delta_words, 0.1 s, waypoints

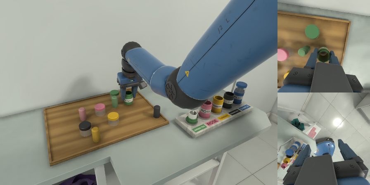R 664 270 692, 0 100 0, 97 0 -24, 94. L -43 424 693, -9 97 23, 92 0 40, 40. Base. Camera 475, 0 51 86, 100 -1 0

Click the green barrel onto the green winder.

R up 1 ccw 1 L right 4 up 24 near 2 cw 1 close 4 B500499500
